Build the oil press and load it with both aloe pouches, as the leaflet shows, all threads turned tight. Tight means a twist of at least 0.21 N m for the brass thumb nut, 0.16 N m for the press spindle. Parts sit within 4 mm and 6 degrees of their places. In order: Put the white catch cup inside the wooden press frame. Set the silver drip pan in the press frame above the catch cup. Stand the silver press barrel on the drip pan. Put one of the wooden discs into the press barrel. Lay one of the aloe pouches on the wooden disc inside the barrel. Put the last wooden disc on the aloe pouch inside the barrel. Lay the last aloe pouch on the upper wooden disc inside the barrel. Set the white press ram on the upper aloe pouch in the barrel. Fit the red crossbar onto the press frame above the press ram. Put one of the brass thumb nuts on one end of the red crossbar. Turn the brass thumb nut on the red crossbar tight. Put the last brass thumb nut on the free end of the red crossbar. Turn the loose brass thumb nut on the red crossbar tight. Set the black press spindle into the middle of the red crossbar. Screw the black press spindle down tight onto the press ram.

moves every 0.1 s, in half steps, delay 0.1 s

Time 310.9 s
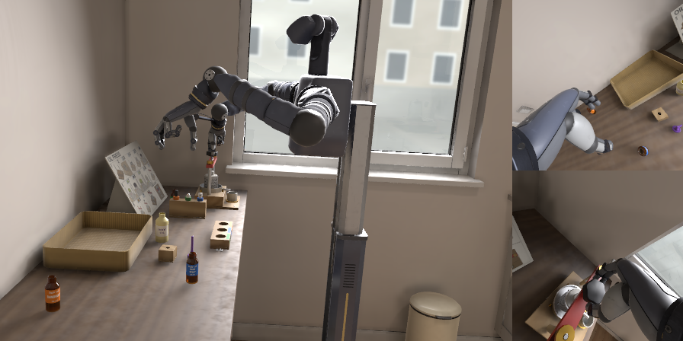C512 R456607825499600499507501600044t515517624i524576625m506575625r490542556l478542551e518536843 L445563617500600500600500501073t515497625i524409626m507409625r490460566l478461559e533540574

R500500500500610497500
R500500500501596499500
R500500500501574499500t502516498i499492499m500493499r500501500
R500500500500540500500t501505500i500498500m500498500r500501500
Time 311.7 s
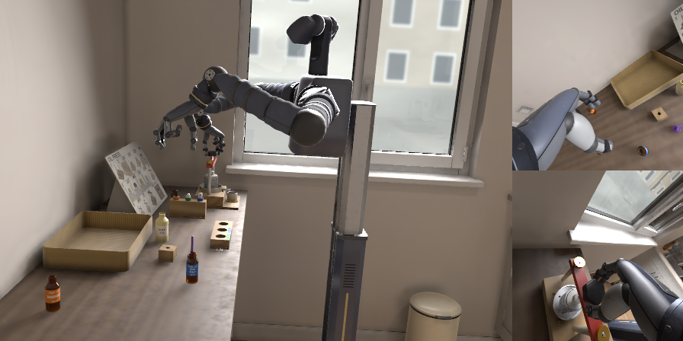C512 R456607825500600500574500567050t515514624i524579625m506578625r490542556l478542551e507539838 L445563617500600500600500501073t515497625i524409626m507409625r490460566l478461559e533540574

Ri500504500m500505500r500498503l500499501
Rt500498500i499503500r500499506l501498505
R500500500500492500500r500499505l500498504
R500500500500466500500l501498505e508488506
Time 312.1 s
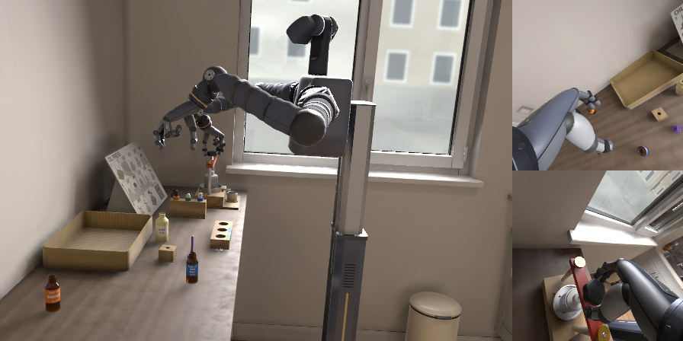C512 R456607825500600500572500569057t515510624i524583625m506582625r490540561l478540555e507539838 L445563617500600500600500501073t515497625i524409626m507409625r490460566l478461559e533540574

R499498501500436500500r500500502l500499504
R501498501500410500500r500500502l501500504
R501500501501396499500r500500502l500500502
R501500501500390500500r500500502
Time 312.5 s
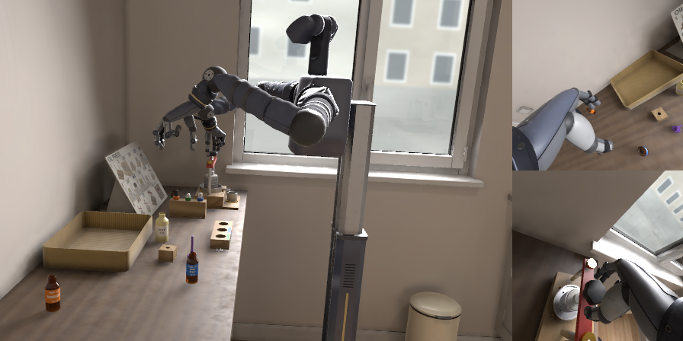C512 R456607825500600500518500598058t515510624i524583625m506582625r490540564l479539559e515537842 L445563617500600500600500501073t515497625i524409626m507409625r490460566l478461559e533540574

R501500501500388500500r500500502
R501500501500386500500r500500502
R500500500500388500500
R500500500499390501500
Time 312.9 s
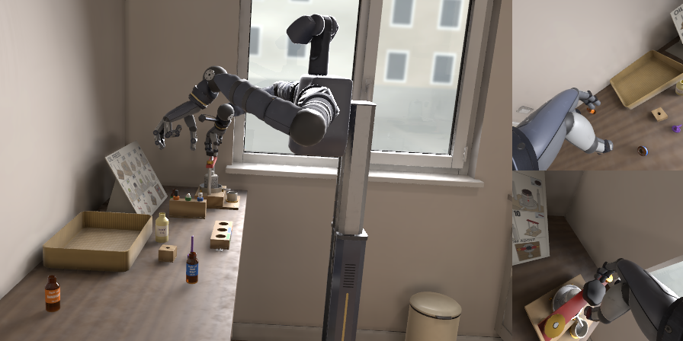C512 R456607825501600501438500578058t515510624i524583625m506582625r490540566l478539559e536536848 L445563617500600500600500501073t515497625i524409626m507409625r490460566l478461559e533540574

R499498501499394501500
R500498503500408503500
R500500503499422501500e548500498
R499500501497430500500
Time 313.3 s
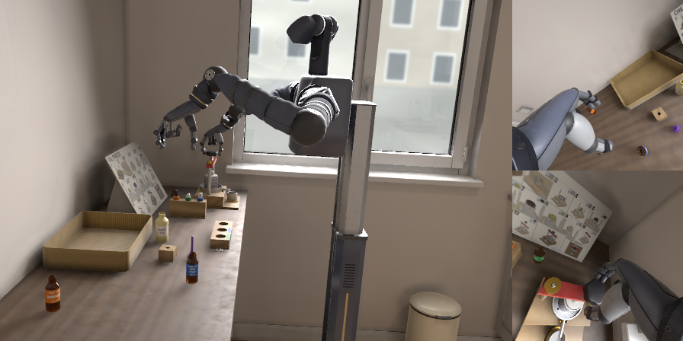C512 R456607825501600501402500519058t515510624i524583625m506582625r490540566l478539559e551535849 L445563617500600500600500501073t515497625i524409626m507409625r490460566l478461559e533540574

R497500503499434501500
R500500503499438501500
R500500503500438500500
R499498501500438500500
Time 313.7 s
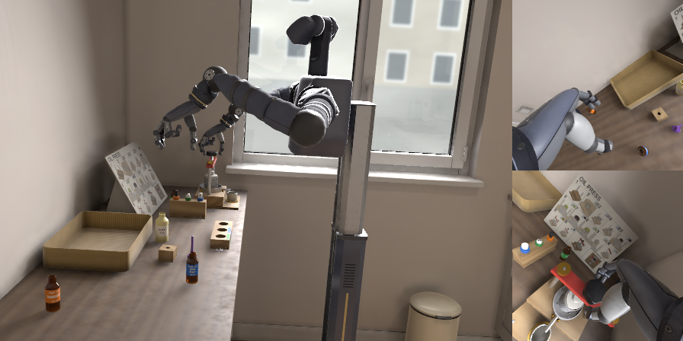C512 R456607825500600501404500471058t515510624i524583625m506582625r490540566l478539559e553535849 L445563617500600500600500501073t515497625i524409626m507409625r490460566l478461559e533540574

R500500500500436500500
R499500499499432501500
R499500499499428501500
R499500499500416500500
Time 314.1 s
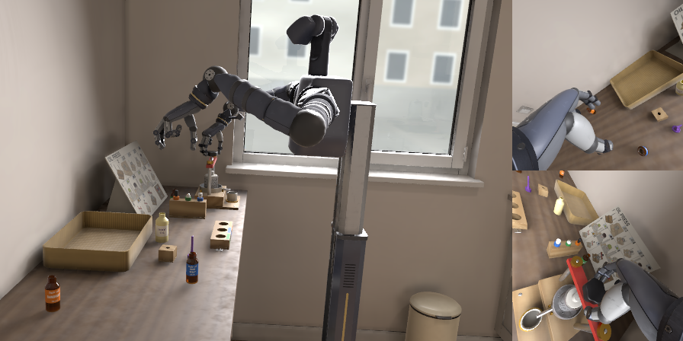C512 R456607825500600500430500429058t515510624i524583625m506582625r490540566l478539559e546535849 L445563617500600500600500501073t515497625i524409626m507409625r490460566l478461559e533540574

R500500497500402500500e418500494
R499500499500392500500
R499500499500388500500e395496479
R500502497500388500500
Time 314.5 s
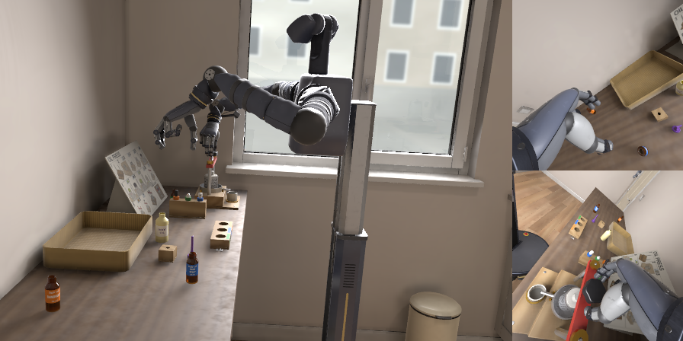C512 R456608825500600499501499400058t515510624i524583625m506582625r490540566l478539559e526536846 L445563617500600500600500501073t515497625i524409626m507409625r490460566l478461559e533539574

R497496500501388501500
R501500499501386499500e411500461
R503500500501386499500t500502500i500498500m500499500
R501500501503398500500t500505500i500495500m500495500
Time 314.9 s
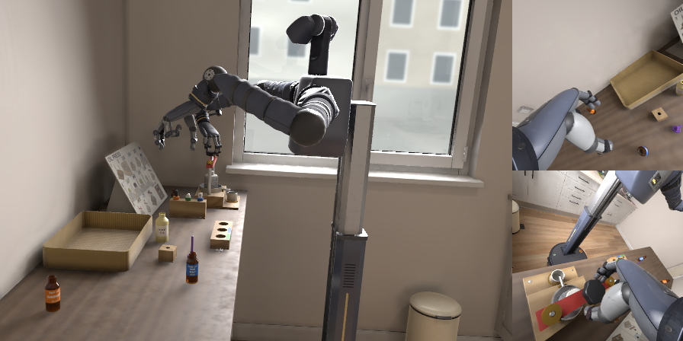C512 R456607825500600498576499435057t515511624i524583625m506582625r490540566l478539559e508536839 L445563617500600500600500501073t515497625i524409626m507409625r490460566l478461559e533540574

R501502501503416500500t500505500i500495500e466492480
R501502501503446500500t500505500i500495500m500495500
R500500500501478499500t500504500i500495500m500495500
R499500501t500499500i500499500m500499500
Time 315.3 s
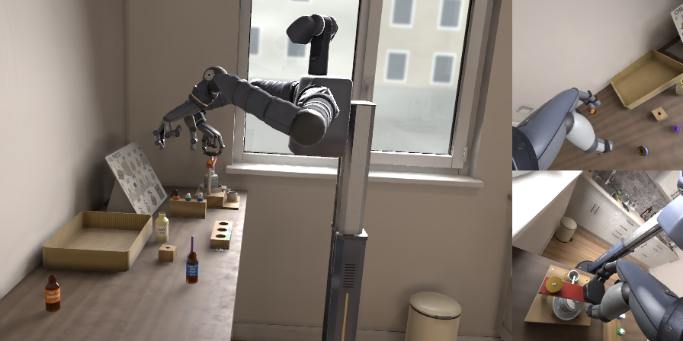C512 R456607825501600499596499472047t515515624i524577625m506577625r490540566l478539559e503535836 L445563617500600500600500501073t515497625i524409626m507409625r490460566l478461559e533540574

Rt500506499i500497499m500498499r500500499
Rt500515498i499494499m500494498r500500497l501501498
R499500501501520501500t501522496i499489498m500490497
R501500501501550501500t501520496r500500497l501500497
R501500501500578500500t502520496i499487498m500488497r500500497l500500498
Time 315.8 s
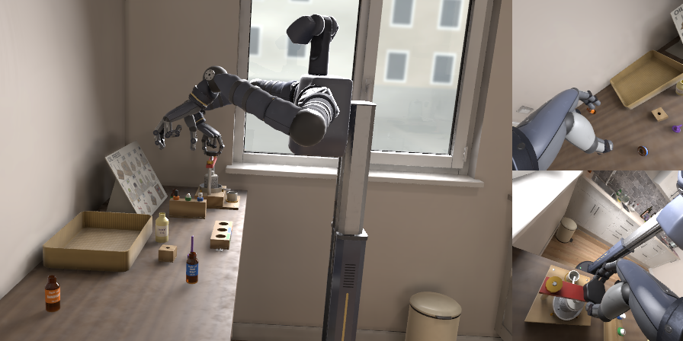C512 R456607825500600500592500461044t515518624i524577625m506577625r490540563l479540557e505535837 L445563617500600500600500501073t515497625i524409626m507409625r490460566l478461559e533540574

R501500501500598500500r500500497l500500498e546502527
R501500501499606501500r500500497l500500498
R501500501499608501500
R500500503500610500500r500501497l500501498
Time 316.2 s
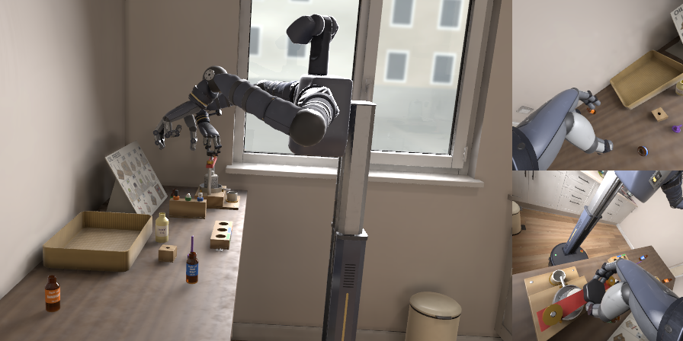C512 R456607825500600500543500410044t515518624i524576625m506576625r490540560l479540554e518536843 L445563617500600500600500501073t515497625i524409626m507409625r490460566l478461559e533540574

R500500503500610500500
R501500501500610503500i498488498l500501498
R501502501500608503500t502521495r499501499l500501498
R500500503500598500500
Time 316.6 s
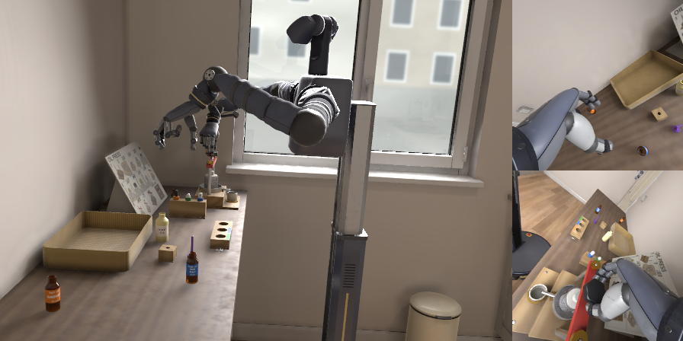C512 R456607825500600500462500407044t515518624i524576625m506576625r491541557l478541552e539536849 L445563617500600500600500501073t515497625i524409626m507409625r490460566l478461559e533540574

R500502503500586500500
R500502503501578501500r500501499
R501500501501570501500
R501500501501564501500e531504500 Le501500501
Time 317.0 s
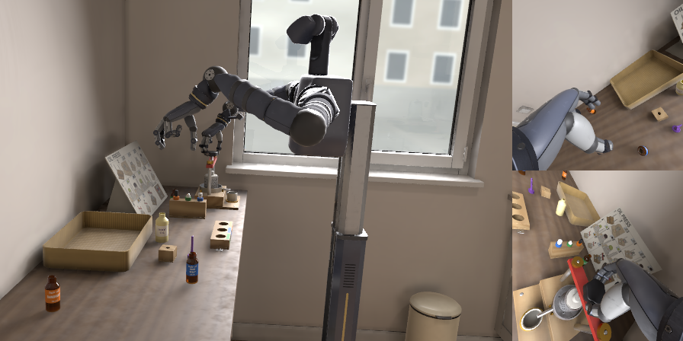C512 R456607825500600500414500448043t516518624i524576625m506576625r490542556l478542551e551534849 L445563617500600500600500501073t515497625i524409626m507409625r490460566l478461559e533540574

R501502501500562500500
R500502500500564500500
R500502500500564500500
R500500500500564500500
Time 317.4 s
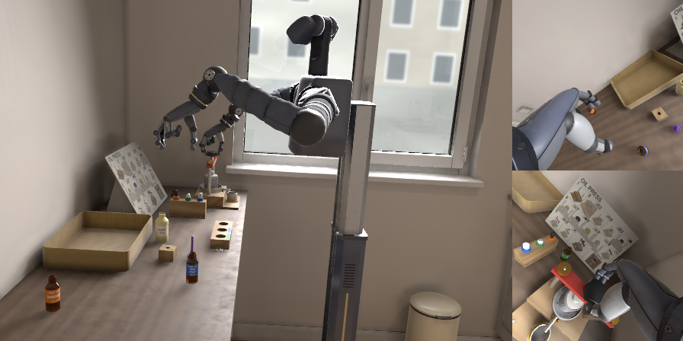C512 R456607825500600500400500493043t516518624i524576625m506576625r490542556l478542551e553535849 L445563617500600500600500501073t515497625i524409626m507409625r490460566l478461559e533540574

R499500501500566500500
R499500501500578500500
R500500503500588500500
R499500501500598500500
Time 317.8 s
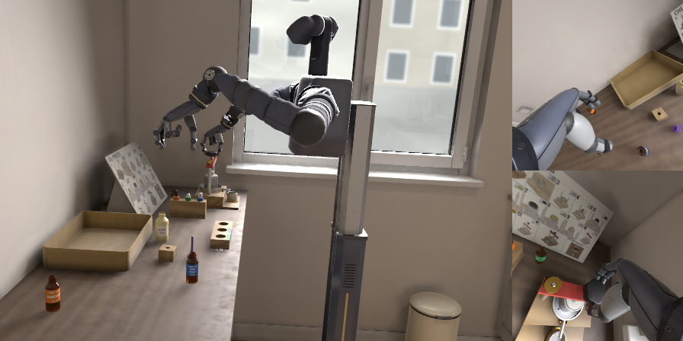C512 R456607825500600500411500546044t516517624i524576625m506576625r490542556l478542551e546536849 L445563617500600500600500501073t515497625i524409626m507409625r490460566l478461559e533540574

R499500501501606499500e398500491
R500500503501608499500
R500500503500610500500e396500474
R500500500499600499500
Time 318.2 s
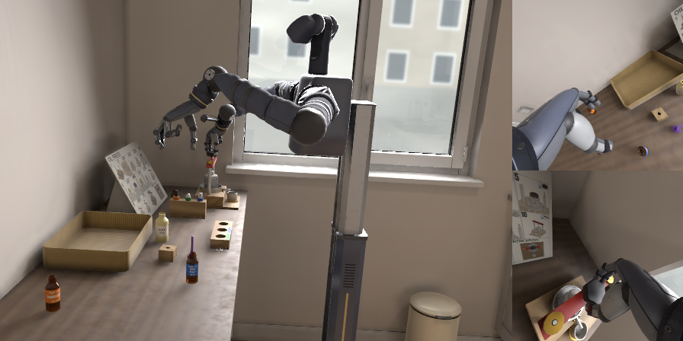C512 R456607825500600500469499595044t515517624i524575625m506575625r490542556l478542551e524536846 L445563617500600500600500501073t515497625i524409626m507409625r490460566l478461559e533539573

R501500501500584497500
R501500501500562497500t506523496i498491499r500501499
R504500501500542500500t509522496
R504500501500526500500e484498493
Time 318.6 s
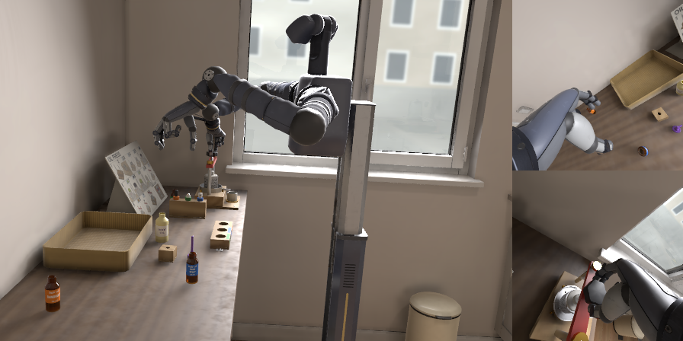C512 R456608825501600501524499597043t509517624i524575625m507576625r490543556l478542551e514537841 L445563617500600500600500501073t515497625i524409626m507409625r490460566l478461559e533539573

R500500500500518500500t512523496i498490498 Le500506500
R499500501500514500500m500492498
R497500503t511522496
R494500503499504501500t506510499i499495499m500496499
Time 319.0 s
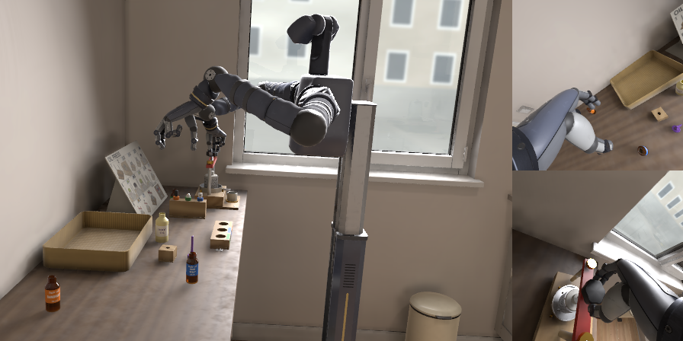C512 R457607825501600501536499593043t510517624i524575625m506574625r490543556l478542551e512537841 L445563617500600500600500501073t515497625i524409626m507409625r490460566l478461559e533540574

Rt500499500i500500501m499500500
R497500503t501498500i500502500m500502500
Rt501498500i500503500m500503500
Rt501497500i500504500m500504500
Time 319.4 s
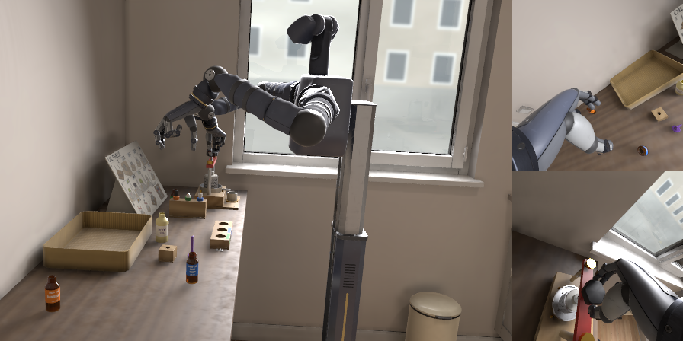C512 R457607825500600500537500593047t509514624i524577626m506576625r490543556l478542551e512537841 L445563617500600500600500501073t515497625i524409626m507409625r490460566l478461559e533540574

Rt503495500i500506500m500506500r500498502l500499502
Rt504496500r500499504l500499503
Rt504498500r500497505l501497504
R500488500t503500501r500499506l501499505
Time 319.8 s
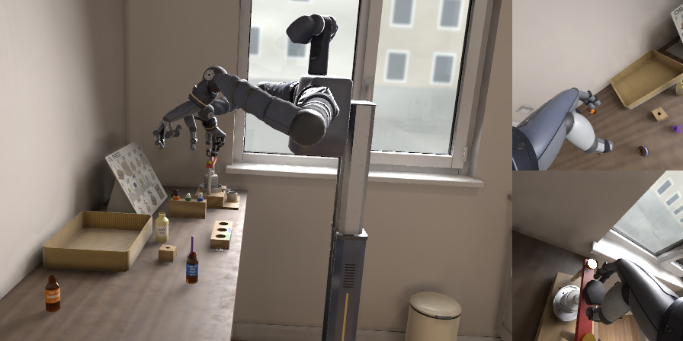C512 R456607825500600500537500593057t513510624i524583626m506582625r490542559l478540553e512537841 L445563617500600500600500501073t515497625i524409626m507409625r490460566l478461559e533540574

R500472500m500501501
R500448500r500500504l500500503
R500424500t500501500e508476506
R501412499r500500502l500500502e507470501
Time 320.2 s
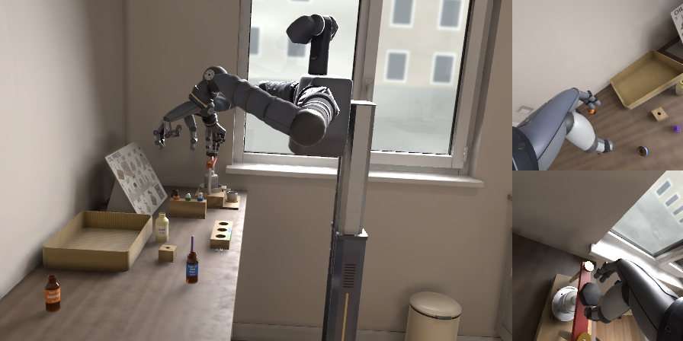C512 R456599825500600500537500593058t515510625i524583626m506583626r490540565l479539558e514534842 L445563617500600500600500501073t515497625i524409626m507409625r490460566l478461559e533539574

R501414499t500498500i500502500m500503500e506454500
R500430500t500489500i500511500m500511500e504446499
R500450500t500487500i500513500m500513500e503456497
R500474500e500478497
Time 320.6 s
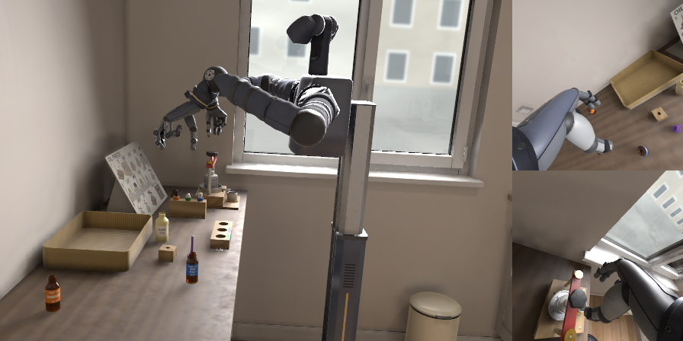C512 R456582825500600500537500593071t514504625i524590626m506590626r490540566l478539560e515524841 L445563617500600500600500501073t515497625i524409626m507409625r490460566l478461559e533540574

hold
hold
R500500500
hold
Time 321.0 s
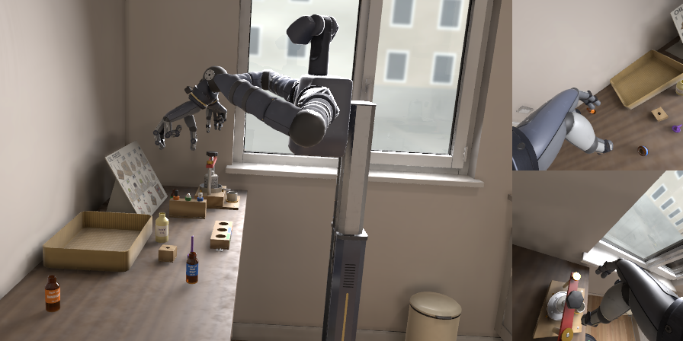C512 R456580825500600500537500593084t515497625i524596626m506596626r490540566l478539560e515524841 L445563617500600500600500501073t515497625i524409626m507409625r490460566l478461559e533540574

hold
hold
hold
hold
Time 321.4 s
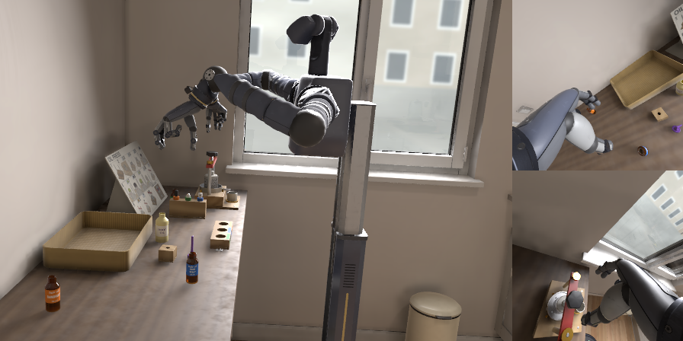C512 R456580825500600500537500593084t515497625i524596626m506596626r490540566l478539560e515524841 L445563617500600500600500501073t515497625i524409626m507409625r490460566l478461559e533540574

hold
hold
hold
hold
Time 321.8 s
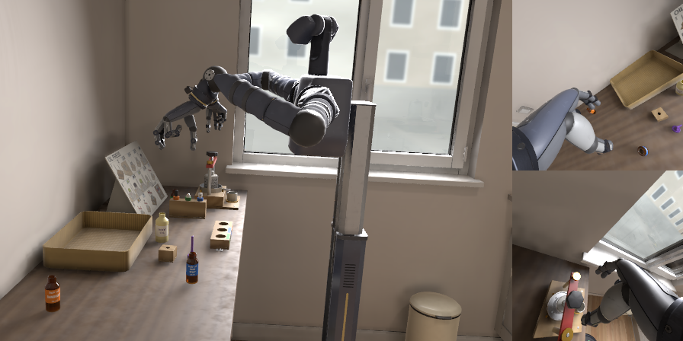C512 R456580825500600500537500593084t515497625i524596626m506596626r490540566l478539560e515524841 L445563617500600500600500501073t515497625i524409626m507409625r490460566l478461559e533540574

done
